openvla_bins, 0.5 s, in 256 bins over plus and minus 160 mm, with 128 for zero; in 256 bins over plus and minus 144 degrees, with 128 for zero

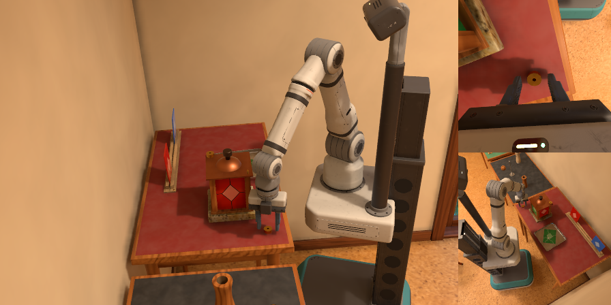R 122 229 1505, 6 86 51, 97 6 -21, 46. Base. Camera 997, -6 -86 -51

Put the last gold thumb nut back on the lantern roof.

128 135 132 128 128 128 47 128 128 128
